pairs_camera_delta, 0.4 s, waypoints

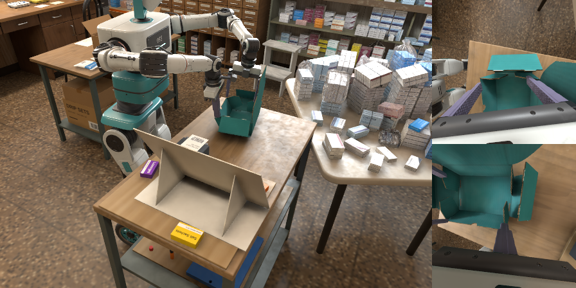R 6 -133 1444, 9 71 70, -33 69 -65, 0. L 124 -232 1584, -13 79 60, 98 20 -5, 127. Base. Camera 811, 3 -81 -58

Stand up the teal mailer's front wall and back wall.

R: position x=+29 y=+15 z=-2 rotation rx=-0.2 ry=-0.1 rz=+0.1 | L: position x=+0 y=+9 z=+8 rotation rx=+0.6 ry=-1.5 rz=+2.1 grip=+1 | base forward=+0 left=+0 turn_left=+0.0
